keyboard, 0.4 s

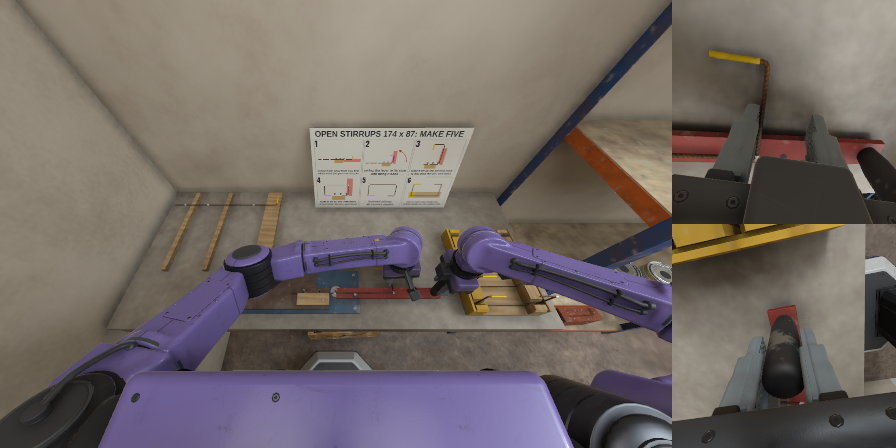R 292 602 215, 0 100 0, -1 0 -100, 30. L 188 655 251, 17 99 0, 99 -17 0, 44. Base. Head 0 55. Camera 682, 0 82 57, 100 0 0

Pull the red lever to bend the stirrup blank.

R> x3 L> d2
